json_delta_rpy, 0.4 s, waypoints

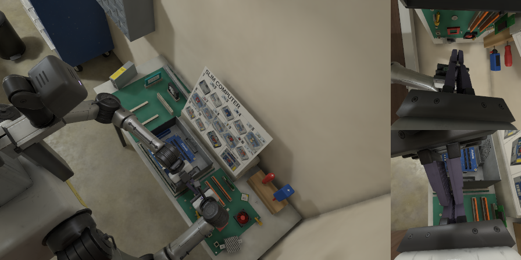R 437 -254 140, 18 72 -67, 97 -2 24, 2. L 430 -234 171, 12 -81 -57, 97 -3 24, 8. Base. Camera 192 -389 1254, 34 28 -90, 75 -66 8

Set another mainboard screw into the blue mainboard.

{"right": {"position": {"x": 0.8, "y": -5.9, "z": -3.0}, "rotation": {"roll": -0.1, "pitch": 0.5, "yaw": 0.0}, "grip": 0.15}, "left": {"position": {"x": -1.4, "y": 4.8, "z": 4.2}, "rotation": {"roll": 0.5, "pitch": 0.1, "yaw": -0.5}, "grip": 0.06}}
